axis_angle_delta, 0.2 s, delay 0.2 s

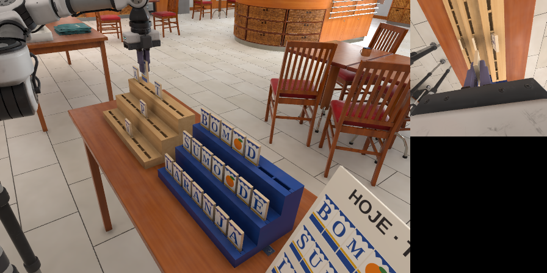R 639 182 281, 0 0 -100, 100 -1 0, 7. Base. Camera 269 -708 592, 49 69 -52, 82 -57 2

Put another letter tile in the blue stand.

position: 1.5 -10.1 1.6; rotation: -0.98 -0.21 -0.03 0.2; gripper: 0.0
base: 0.0 0.0 0.0
